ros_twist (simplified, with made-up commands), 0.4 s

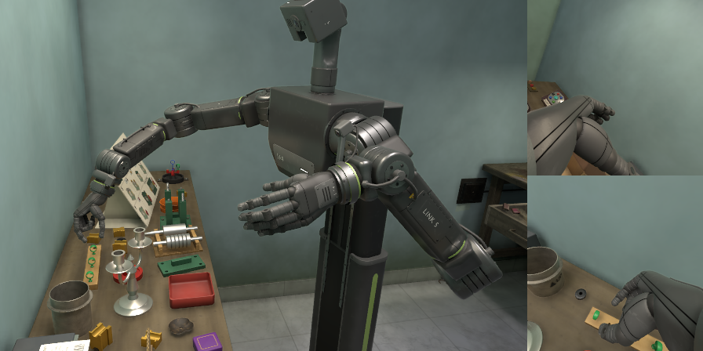R 598 -219 138, -11 40 -91, 95 -22 -22, 18, tips 13 18 104, 12 61 105, 6 36 62, -8 34 56, -18 33 50. L 421 360 443, 63 -71 -31, -75 -67 1, 81, tips 13 10 103, 18 -89 104, 3 -90 105, -11 -90 102, -24 -88 86. Base. Camera 707 885 689, -46 -82 -33, -88 47 5

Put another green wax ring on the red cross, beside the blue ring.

right_twist: {linear: {x: 0.055, y: 0.032, z: -0.103}, angular: {x: -0.34, y: 0.33, z: 0.10}}
right_gripper: {position: 0.017}
right_thumb: {thumb_x: 0.000, thumb_y: 0.000, thumb_z: 0.000}
right_index: {index_x: 0.000, index_y: 0.000, index_z: 0.000}
right_middle: {middle_x: 0.000, middle_y: 0.000, middle_z: 0.000}
right_ring: {ring_x: 0.000, ring_y: 0.000, ring_z: 0.000}
right_little: {little_x: 0.000, little_y: 0.000, little_z: 0.000}
left_twist: {linear: {x: 0.000, y: 0.001, z: 0.000}, angular: {x: 0.00, y: 0.00, z: 0.00}}
left_gripper: {position: 0.081}
left_thumb: {thumb_x: 0.000, thumb_y: 0.000, thumb_z: 0.000}
left_index: {index_x: 0.000, index_y: 0.000, index_z: 0.000}
left_middle: {middle_x: 0.000, middle_y: 0.000, middle_z: 0.000}
left_ring: {ring_x: 0.000, ring_y: 0.000, ring_z: 0.000}
left_little: {little_x: 0.000, little_y: 0.000, little_z: 0.000}
cmd_vel: {linear: {x: 0.000, y: 0.000}, angular: {z: 0.000}}
